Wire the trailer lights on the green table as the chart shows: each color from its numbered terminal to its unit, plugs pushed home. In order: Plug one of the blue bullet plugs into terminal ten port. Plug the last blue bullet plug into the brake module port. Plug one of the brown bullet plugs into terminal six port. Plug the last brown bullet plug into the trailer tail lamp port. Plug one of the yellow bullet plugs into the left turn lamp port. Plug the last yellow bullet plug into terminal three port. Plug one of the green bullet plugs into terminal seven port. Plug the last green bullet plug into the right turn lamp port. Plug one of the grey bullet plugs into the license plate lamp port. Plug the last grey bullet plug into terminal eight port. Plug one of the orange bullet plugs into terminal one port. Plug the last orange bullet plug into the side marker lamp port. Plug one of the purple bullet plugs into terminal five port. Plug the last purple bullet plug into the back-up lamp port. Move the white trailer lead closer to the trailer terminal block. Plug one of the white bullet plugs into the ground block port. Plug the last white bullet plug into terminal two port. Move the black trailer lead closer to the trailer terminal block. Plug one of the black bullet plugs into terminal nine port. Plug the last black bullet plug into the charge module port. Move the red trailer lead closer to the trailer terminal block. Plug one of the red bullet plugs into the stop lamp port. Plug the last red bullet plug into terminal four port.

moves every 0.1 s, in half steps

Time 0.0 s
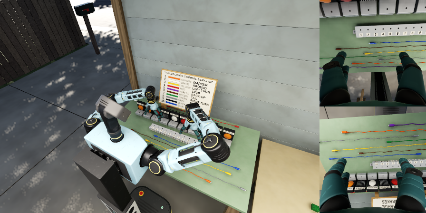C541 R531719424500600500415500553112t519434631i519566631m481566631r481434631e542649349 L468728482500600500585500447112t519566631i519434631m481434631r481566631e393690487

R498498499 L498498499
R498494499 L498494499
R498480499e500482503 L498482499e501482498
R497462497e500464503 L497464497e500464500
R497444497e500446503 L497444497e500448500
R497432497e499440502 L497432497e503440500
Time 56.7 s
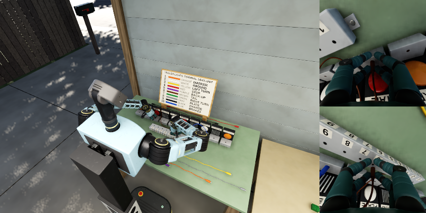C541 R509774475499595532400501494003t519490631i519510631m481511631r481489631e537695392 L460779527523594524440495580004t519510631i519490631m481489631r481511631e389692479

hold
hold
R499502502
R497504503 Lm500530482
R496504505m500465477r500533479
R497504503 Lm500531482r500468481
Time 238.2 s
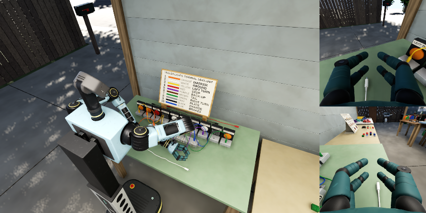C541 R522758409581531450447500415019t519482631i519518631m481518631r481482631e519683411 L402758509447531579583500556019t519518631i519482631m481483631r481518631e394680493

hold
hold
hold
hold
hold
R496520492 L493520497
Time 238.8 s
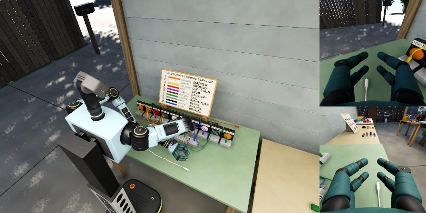C541 R522758409581531450447500415019t519482631i519518631m481518631r481482631e519683411 L402758509447531579583500556019t519518631i519482631m481483631r481518631e394680493

R497544485 L488544490500498500500
R496574476 L481576485500496500500
R494592472 L478594482500494500500
R494598472 L478600482498494499500
R493594477502500501500 L481594485
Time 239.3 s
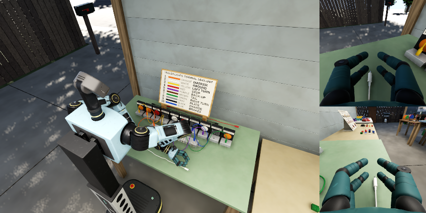C541 R521772405581530449447500415019t519482631i519518631m481518631r481482631e514693411 L399772507444530577581500558019t519518631i519482631m481483631r481518631e395692488

R495578483 L488578490
R496560492 L492560494
R497542497 L495542496e488540480
R498528499502500501500 L498528499e487530487
L498516499e488520493
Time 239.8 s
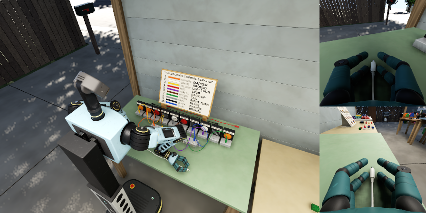C541 R521785403581530449447500415019t519482631i519518631m481518631r481482631e508702412 L397785505444531577581500559019t519518631i519482631m481483631r481517631e393703482

hold
hold
Rt500505500i500495500m500495500r500506500 Lt500495500i500505500m500505500r500495500
hold
Rt500505500i500495500 Lt500495500i500505500
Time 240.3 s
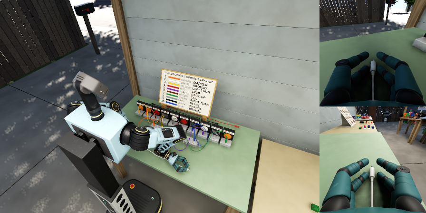C541 R521785403581530449447500415013t519486631i519515631m481517632r481483632e508702412 L397785505444530577581500559013t519514631i519485631m481483632r481517632e393703481

Rt500504500i500495500m500493499r500507499 Lt500496500i500505500m500506499r500493499
R500504500t500502499i500497499m500494498r500507497 Lt500499500i500501500m500503499r500496499
Rt500505498i500492497m500489496r500513495 Lt500496499i500506498m500509497r500490497
Rt500508497i500488495m500485494r500517493 Lt500493497i500510496m500515495r500485495
Rt500508497i500489495m500484494r500515494 Lt500492496i500512494m500517493r500483493
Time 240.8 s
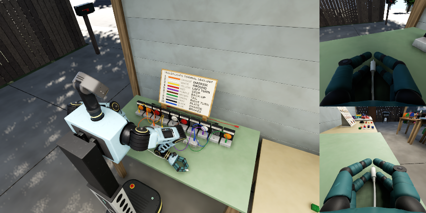C541 R521785403580530449447500416000t519492630i519506629m481515631r481490630e508702412 L397785505444530577581500559000t519509630i519492630m481484631r481513631e393703481

Rt500505498 Lt500494497i500510496m500517494
Rt500499501i500501501m500493498r500504499 Lt500498500i500504499m500512496r500493498
Lt500501501i500499501m500507498r500498500
hold
Rt500501499i500498499m500491497r500506498 Lm500508498r500498499
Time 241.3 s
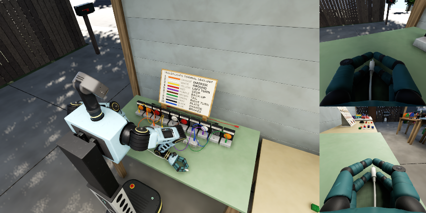C541 R521785403580530449447499415000t519492630i519507630m481515631r481490631e508702412 L397785505444531577581501559000t519508630i519493630m481485631r481510630e393703481

Rt500498501i500503502m500495500r500500501 Lt500498499i500502499m500510497r500495498
Rm500494500 Lt500495498i500507497m500515495r500491496
R499498502i500503501m500493499r500501501 L500502500t500494497i500509496m500516494r500489495
R500494500m500492498 L500496500t500497499i500504498m500512496r500493497e491500508
R500484500i500501500m500492498 L499486502t500503502i500496502m500505500r500500501e486496514
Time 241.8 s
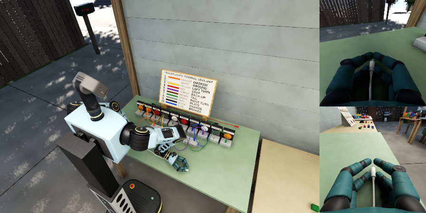C541 R521785403580531449447500415003t519490631i519509631m481513632r481488632e508702412 L397785505444531577581501559000t519507629i519494629m481486631r481510630e392703482

R500478500m500492498r500503499 L499478502m500506500e485492519
R498478499m500492497r500505498 L497478500m500506499
Rm500492497 Li500498501m500506499
Rr500507497 Lm500506498r500496499
Lm500507498r500495499
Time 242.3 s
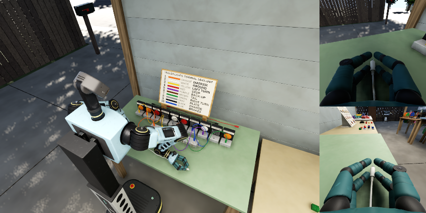C541 R521782403580531449447500415004t519490631i519510631m481511632r481486633e510699411 L397782505444531577581500559003t519509631i519491631m481488632r481513632e390702484

Rm500492497r500508497
Rm500492496r500509496 Lm500507497r500494498
L498500499r500493498
R494496501r500510496 L497500495m500507497r500492497
R484480510505500504500m500491496r500510496 L492496481m500507497r500491497
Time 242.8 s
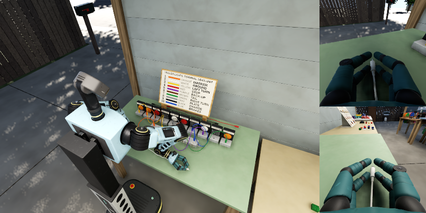C541 R521782403580531449447500415004t519490631i519510631m481511632r481487632e510699411 L397782505444531577581500559003t519510631i519491631m481489632r481514633e390702484

R470462527508502509500r500511496 L483490463r500491496
R451446548516502518500 L475480441500498497500r500490496
R436440566521504528500m500490496r500512495 L471472430498496493500m500508496
R424438578526504534500 L476464437493492487500r500490496
R422440583529506537500r500513495 L484460453489488478500m500509496r500490496
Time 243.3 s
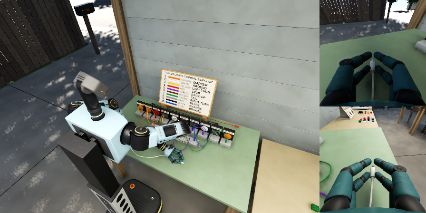C541 R511773413574547452445502416004t519490631i519510631m481512631r481487632e515690413 L393778495445534576580498560003t519510631i519491631m481488632r481513632e388701487

R422442583529506537500m500489496 L493458471487486474500r500489495
R425444583529506537500r500514495 L500458482486486473500m500510496
R426448582529504537500m500489495 L503460487486486473500r500489495
R428454576531504538500m500488495r500514494 L503462490484486472500m500511496r500489495
R432460571531504538500r500514494 L503462493486486473500r500488495
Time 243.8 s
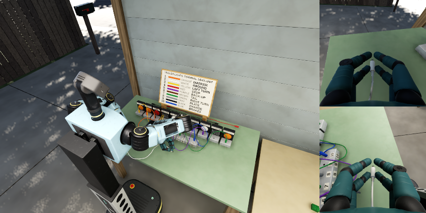C541 R496762430557574463442505419004t519490631i519510631m481512632r481488632e518682413 L393770490446552566573490567003t519510631i519491631m481488632r481512631e381692495

R434466565531504538500e509474495 L504462495487486471500m500512495
R440472562531504538500m500487495r500515494e509478492 L505464494487486471500r500488495
R441478557531506538500m500486494 L504466495487486471500m500513495r500487495
R443484554530506540500r500515493 L504470495484488472500
R446486551531504541500r500515493 L505470497484488472500m500514495
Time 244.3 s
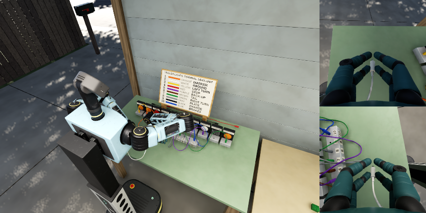C541 R483757444534592480437506422004t519490631i519510631m481512632r481488632e520677411 L394764489453569555564483575003t519510631i519491631m481488632r481512631e372684500

R448490548532504539500m500485494r500516493 L507474498484488472500
R449492546532504539500m500485493 L507476498486486473500m500515494r500486495
R449494546531506538500 L507478501486486473500
R452496549531506538500m500484493 L506480502486486473500r500485494
R453496555531508538500r500517493 L507484503486488470500m500515494
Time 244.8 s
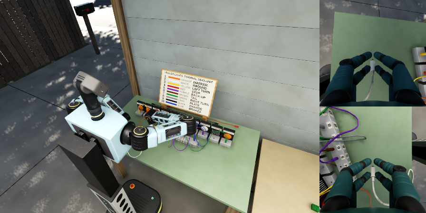C541 R472756454508600500433505426004t519490631i519510631m481512632r481489632e523678406 L396759489464583543553480583003t519510631i519491631m481488632r481512632e360678503

R459494560532512536500m500483492r500517492 L509486505486488470500m500516493
R467494569532520534500 L509488505486488470500r500485493
R479494576530528530500 L508490506486488473500r500484493
R494494583524536525500m500482492r500518492e495510506 L509490508486488473500m500517493
R506494588519540518500 L509492508484488472500m500517492
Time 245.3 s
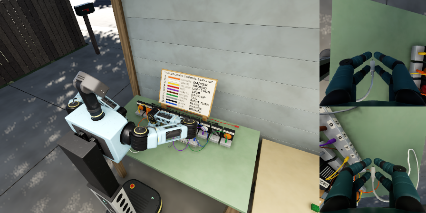C541 R466754469488597521422504437004t519490631i519510631m481512632r481489632e523681404 L399757490478593531541480589003t519510631i519491631m481488632r481512632e348675503

R518492589514544511500 L509494508486486470500m500518492
R526492588509546508500m500481491r500518491 L509496508486486470500r500483492
R534492585505550504500 L509496508486486470500
R537492584503550500500r500519491 L511496506486488470500m500518491
R540494584503550500500m500480491 L512496507486488470500m500519491
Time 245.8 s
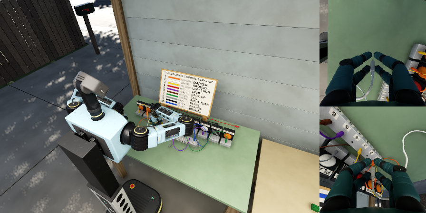C541 R471753487491595530406502466004t519490631i519510631m481512632r481489631e519683410 L401756491496598519528483594003t519510631i519491631m481488632r481511632e336674500

R539496586503550500500 L512496507486488470500
R540500587503550500500 L512496507486488470500r500482491
R540506587501548498500m500479490r500519490e453506557 L511496506484488472500m500520490
R540530584501544498500r500520490e445514558 L512496504484488472500
R536554576501538498500e439522556 L513496506486488470500
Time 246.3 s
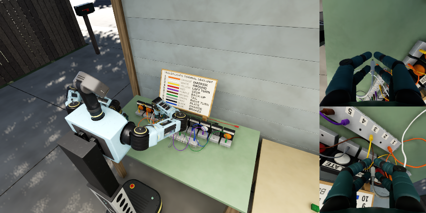C541 R479754505501595531400502498004t519490631i519510631m481512632r481489631e511684421 L404756493514599509517488598003t519510631i519491631m481488632r481512632e326673496

R529582557 L512496504487488471500r500481491
R521594535m500478489 L511496506489488476500m500521490
R511588514 L509496502491490480500
R506574502503502500500r500521490 L507498501491492485500m500521489r500480490
R503550497m500477489 L506498499495496491500
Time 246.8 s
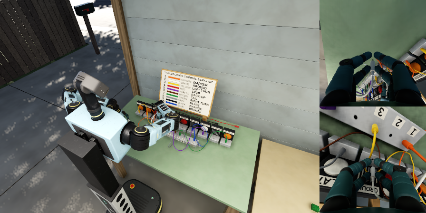C541 R483770514505595531400502509004t519490631i519510631m481512632r481489631e501692427 L407755494530595503508495600003t519510631i519491631m481488632r481512632e320673492

R501532498 Lm500522489
Rm500477488r500521489
Rm500476488 Lr500479490
Rr500522489
Lm500522488r500479489
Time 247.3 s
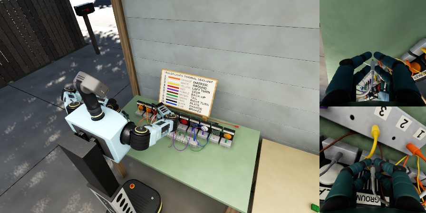C541 R484774514505595531400502509004t519490631i519510631m481512632r481489632e499694427 L407755494532595502507496600003t519510631i519491631m481488632r481512632e319673491

Lm500523488
Rm500476487r500523488 Lr500478489
Rm500475487
hold
R501498496 L502500494m500524488r500478488
Lr500477488
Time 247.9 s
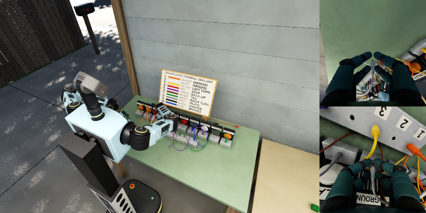C541 R484774514505595531400502509004t519490631i519510631m481512632r481489632e499694427 L407755494532595502507496600003t519510631i519491631m481489631r481512632e319673491

Lm500524487
R503498497m500474486r500524487
hold
L501498498m500525487r500476488
hold
Rm500473486r500525487 Lr500476487
Rm500473485 Lm500525486
R500500497r500525486 Lm500526486
R498504496 Lr500475487
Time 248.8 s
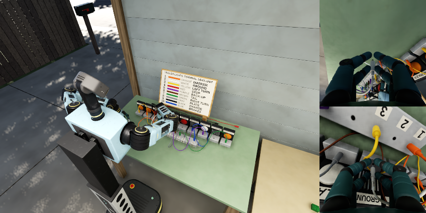C541 R484774514505595531400502509004t519490631i519510631m481511632r481489632e499694427 L408755494532595502507496600003t519510631i519491631m481489631r481511631e319673492

R498506496
R500506497m500472485r500526486
R500508497 Lr500475486
R500510497m500472484 Lm500527485r500474486
R500512497r500526485
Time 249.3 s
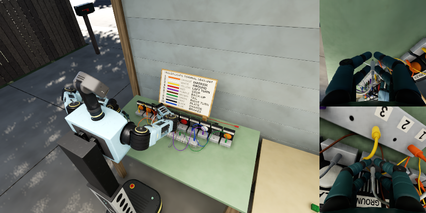C541 R484776514505595531400502509004t519490631i519510631m481511632r481489632e499694427 L408755494532595502507496600003t519510631i519491631m481489631r481511631e319673492

R500510497
R501508496r500527485
R501506496m500471484 Lm500528485
Rm500471483
Lm500528484r500473485
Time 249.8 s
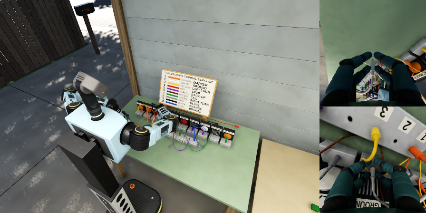C541 R484777514505595532400502509004t519490631i519510631m481511632r481489631e498695427 L407755494532595502507496600003t519510631i519490631m481489632r481511631e320673492

hold
Rr500528484
hold
R503506497m500470483 Lm500529484r500472485
R501508496m500470482 Lm500529483r500472484
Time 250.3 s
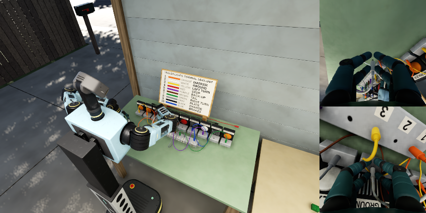C541 R484777514505595532400502509004t519490631i519510631m481511631r481489631e498695427 L407755494532595502507496600003t519510631i519491631m481489632r481511631e320673492

R501512496
R501514496
R503514497r500529483 Lr500471484
R503516497m500470482
R501516498
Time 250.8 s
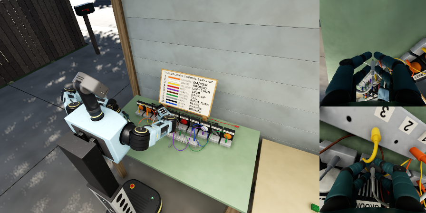C541 R484778514505594533400502509004t519490631i519510631m481511631r481489631e497696428 L407755494532595502507496600003t519510631i519491631m481489631r481511631e320673492

R501516496 Lm500530482r500471483
Rm500469482r500530483
R501510496
Lr500470483
hold
Rt500500499m500469481r500531482
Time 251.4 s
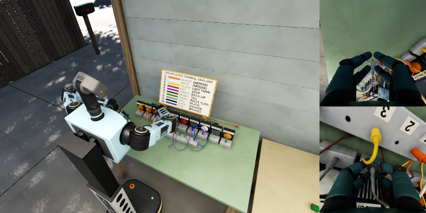C541 R484779514505594532400502509003t519490631i519510631m481511631r481489631e497696428 L407755494532595502507496600003t519510631i519490631m481489631r481511631e320673492

Lm500531481r500470482
R501506496t500505500i500495500m500489496r500511496
R501500496t500504501m500497499r500503499 Lr500469482
R501496496i500495500m500499500r500501500
Rt500505500i500494500
R501496496t500488499i500510499m500505499r500495499
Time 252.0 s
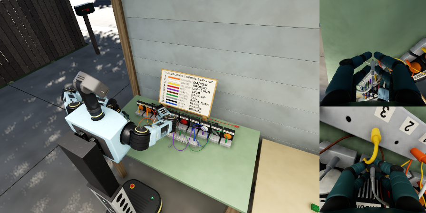C541 R484779514505595532400502509000t519494632i519507632m481513632r481487632e497696428 L408755494532595502507496600003t519510631i519491631m481489631r481511631e320673492

Rt500486499i500511499m500506499r500495499 Lm500532480r500469481
Rt500488499m500506499r500495499
Rt500493499m500505499 Lr500468481
Rr500499500
Rt500498500
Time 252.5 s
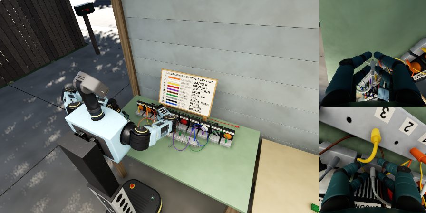C541 R484779513505595531400502509021t519480630i519518631m481519630r481482631e497696428 L407755494532595502507496600003t519510631i519490631m481489631r481511631e319673492

R501486496r500501500 L505490497500498500500
R500462490t500500501 L518474497500496500500m500533479r500468480
R500430482t500501501m500500501 L545464498500488500500e535488526
R497398475t500502501m500499501 L585468497498478499500r500467480
R503382461t500503500 L619482499498468499500
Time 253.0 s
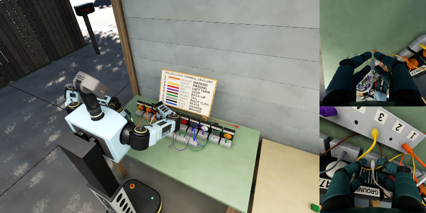C541 R483767511505595532400502509021t519480631i519518631m481520631r481482631e503692425 L416751494532595504499496600003t519510631i519490631m481489631r481511631e324672495

R513382446497494500500m500498500 L639494500498462499500
R528398427494488501500 L645498499498460499500
R543420406492482501500e575450424 L648500499498460499500m500534478r500467479e651526530
R556440390492478501500 L646502498498460499500e654526514
R562456380489474501500 L645508499500460497500e652526500
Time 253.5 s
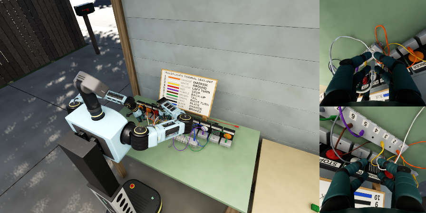C541 R490749495502595530400503500019t519482631i519518631m481518631r481483631e519681412 L445751495529595511472498596003t519510631i519490631m481489631r481511631e354677503

R564466377489472501500 L637524503500462497500r500466479e641532485
R566472378489472501500 L622546509500466497500e625542473
R563476381489472501500 L594572514500474497500e602546467
R560476389489474501500 L559592517m500534477r500466478
R551478402492478501500 L527598514
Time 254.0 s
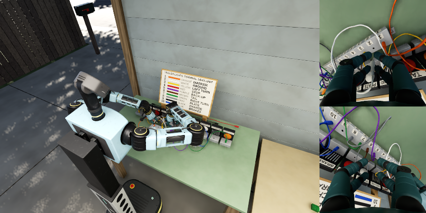C541 R504743470497597524402502480019t519482631i519518631m481518631r481483631e529675388 L467763497527595515454499589003t519510631i519490631m481489631r481511631e379685498

R540482422492482501500 L507586511m500535477
R527488445494486501500 L498566506
R515494469 L495542503r500465478
L494524501
Lm500535476
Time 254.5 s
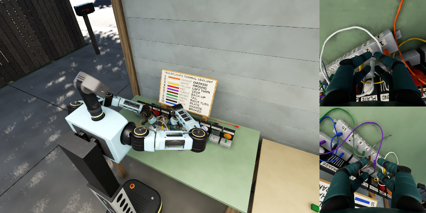C541 R509741461495598521404501473019t519482631i519518631m481518631r481483631e530673377 L467774498528595516453499589003t519510631i519490631m481489631r481511631e382692495

Lr500465477
L497500500
Lm500536476
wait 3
R496498499 L496498499
R494498501 L494498501
hold
R494498501
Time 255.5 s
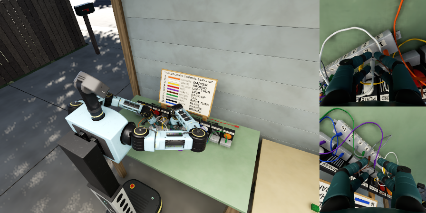C541 R508741462495598521404501473019t519482631i519518631m481518631r481483631e530673377 L467775499528595516454499589003t519510631i519490631m481489631r481511631e381692495

hold
hold
hold
L496502499
L494506501
L494510501r500464477
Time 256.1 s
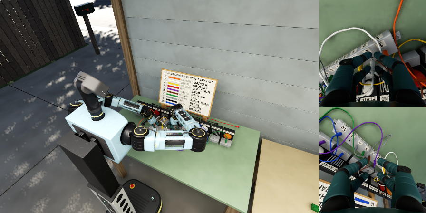C541 R508741462495598521404501473019t519482631i519518631m481518631r481483631e530673378 L467775499528595516454499589003t519510631i519490631m481489631r481511631e381692495

L496510499r500464476
L497510497
L497510497
L496510499
L497510500
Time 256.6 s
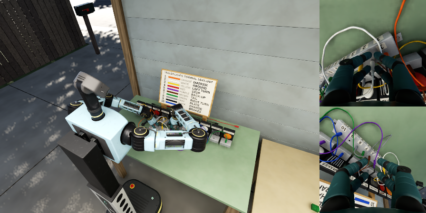C541 R508741462495598521404501473019t519482631i519518631m481518631r481483631e530673378 L467777499528595516454499589003t519510631i519490631m481489631r481511631e382693494

L497510500
hold
hold
Lt500501500
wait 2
L496504499498500506500t500501500
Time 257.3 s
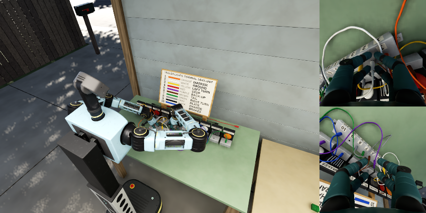C541 R508741462495598521404501473019t519482631i519518631m481518631r481483631e530673378 L467778499528595516454499589003t519510631i519490631m481489631r481511631e382694494

L496504499495500509500t500501499
L496504499493500512500
L497506500493500512500
L496508499494500513500
L496510499493500515500i500502499m500525486r500475486
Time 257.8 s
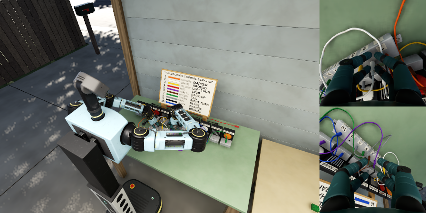C541 R508741462495598521404501473019t519482631i519518631m481518631r481483631e530673378 L467778499522597513454499589004t519511630i519490631m481489631r481511631e384693493

L496512499t500498499i500507497m500514494r500486494
L494516501t500494498i500511495
Lt500493497i500512494m500515493r500485493
L496512499i500509496r500485494
Lm500514494
